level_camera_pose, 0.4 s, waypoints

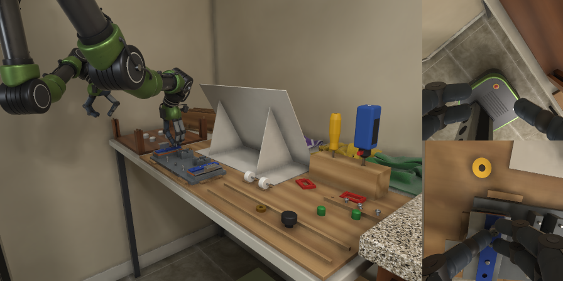R -153 299 1048, 7 100 -3, 76 -7 -64, 1, tips 0 -10 145, 12 11 147, -12 7 146. L -451 207 1146, 0 100 0, 99 0 -11, 40, tips 0 29 129, 12 -28 131, -12 -28 131. Base. Camera 366, -1 28 96, 100 5 0
R462575512507600497576493436001t500500500i500500500m500500500 L387552536500600500599500489040t500500500i500500500m500500500 B500500500

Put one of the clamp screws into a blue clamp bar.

R462575512507600497576493436000t500503500i500496499
